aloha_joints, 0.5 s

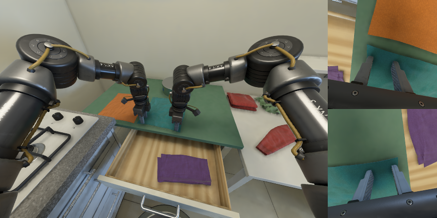R joints 110 8 -116 95 -66 18 101, 524 -82 853, 0 0 -100, -97 24 0, 38. L joints 111 7 -124 83 -61 24 63, 580 106 854, 0 0 -100, 97 -23 0, 38. Torso joints 615. Base. Head -1 41. Camera 133 -2 1319, 75 -2 -66, -2 -100 0
[1.939, 0.119, -2.160, 1.452, -1.070, 0.426, 1.100, 0.35, 1.920, 0.144, -2.020, 1.665, -1.147, 0.308, 1.754, 0.35, 0.615, 0.000, 0.000, 0.000, -0.021, 0.721]

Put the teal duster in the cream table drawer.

[1.934, 0.115, -2.163, 1.446, -1.068, 0.425, 1.098, 0.26, 1.915, 0.146, -2.023, 1.664, -1.145, 0.304, 1.751, 0.26, 0.615, 0.000, 0.000, 0.000, -0.022, 0.721]
